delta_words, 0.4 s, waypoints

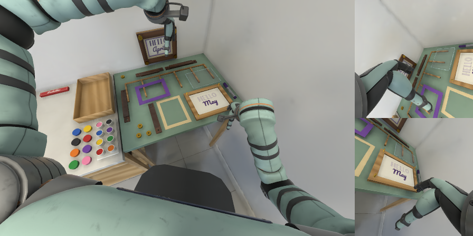R 215 444 261, 0 100 -1, 26 1 96, 81, tips 13 -10 103, 18 89 104, 3 90 105. L -32 233 441, 0 100 0, -18 0 -98, 81, tips 13 10 103, 18 -89 104, 3 -90 105. Base. Head 10 53. Camera 571, -2 86 51, 100 2 0

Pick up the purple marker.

R left 3 up 2 near 1 tipaway 0t500500500i500500500m500500500 L left 4 up 1 near 2 tipaway 0 B516478518
